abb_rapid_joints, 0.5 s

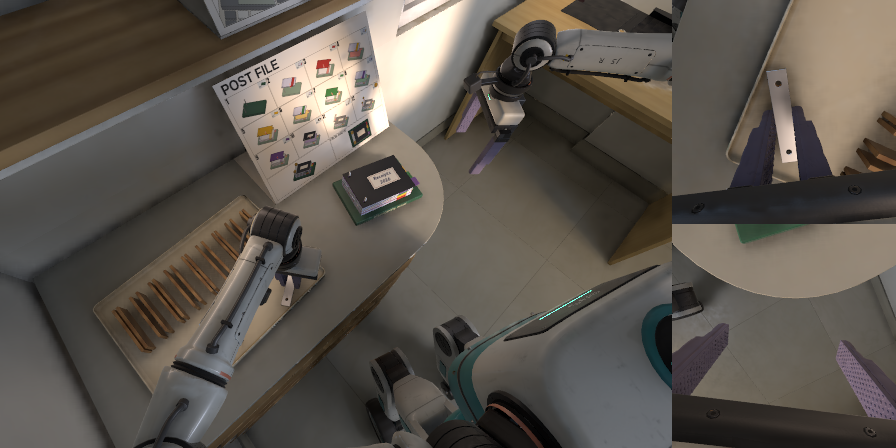R joints 121 29 -122 83 -61 79 -25, 522 -184 933, 0 0 -100, 93 -37 0, 121. L joints 111 67 -116 112 95 -81 9, 414 333 839, 0 0 -100, 56 83 0, 19. Torso joints 278. Camera 208 351 1507, 39 -23 -89, -42 -91 5
T_ROB_R: MoveAbsJ [120.9,28.8,-121.8,82.8,-61.0,79.5,-24.8], vmax, fine, tool0;
T_ROB_R: g_MoveTo 121.2;
T_ROB_L: MoveAbsJ [110.8,66.7,-116.0,111.7,94.9,-80.8,8.5], vmax, fine, tool0;
T_ROB_L: g_MoveTo 19.1;
Set_torso [278.2];

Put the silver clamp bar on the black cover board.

T_ROB_R: MoveAbsJ [120.8,28.8,-121.8,82.7,-61.0,79.5,-24.9], vmax, fine, tool0;
T_ROB_L: MoveAbsJ [115.8,63.1,-110.3,108.6,101.5,-89.3,12.0], vmax, fine, tool0;
T_ROB_L: g_MoveTo 11.6;
